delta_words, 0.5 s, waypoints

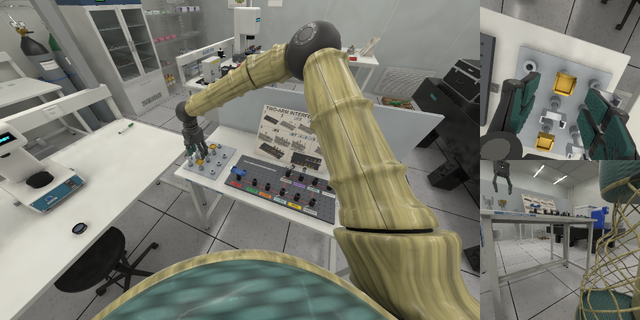R -214 557 608, 2 100 3, -92 1 40, 62. Base. Camera 1558, 0 71 70, 100 0 0

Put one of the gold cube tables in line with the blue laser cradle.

R left 6 down 62 away 1 tipnear 2 tipleft 1 B500500500
